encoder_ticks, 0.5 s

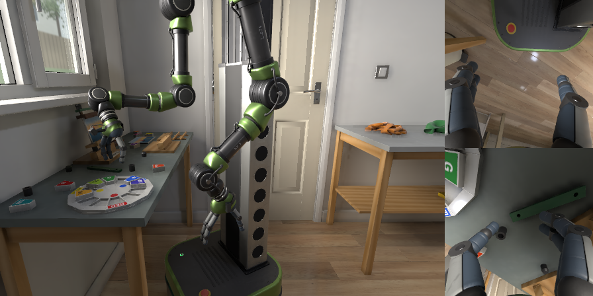R joints -1 -6 102 38 -110 71, 396 -148 800, 3 1 -100, 48 -88 1, 67, tips 0 -43 145, 12 41 147, -12 41 147. L joints -3 -27 77 0 -90 0, 111 218 579, 0 0 -100, -100 5 0, 126, tips 0 75 145, 12 -74 147, -12 -74 147. Torso joints 660. Base. Camera 477 864 1089, -47 -84 -26, -87 49 -1
2032,1977,3211,2480,796,2859,67,0,-43,145,12,41,147,-12,41,147,2011,1741,2923,2050,1026,2049,126,0,75,145,12,-74,147,-12,-74,147,660,0,0,2048

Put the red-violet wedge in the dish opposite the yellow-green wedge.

2422,1855,3318,2472,795,2855,68,0,-43,145,12,42,147,-12,42,147,2010,1741,2923,2051,1026,2050,126,0,75,145,12,-74,147,-12,-74,147,660,0,0,2048
